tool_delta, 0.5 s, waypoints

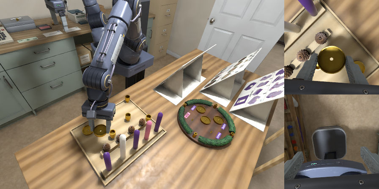R -417 307 818, 0 100 0, -72 0 70, 110. L -125 512 316, -2 98 -21, -99 0 10, 53. Base. Camera 643, 6 69 72, 100 -9 0

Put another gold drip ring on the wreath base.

R500500500500500500500 L503373345500500499490 B500500500
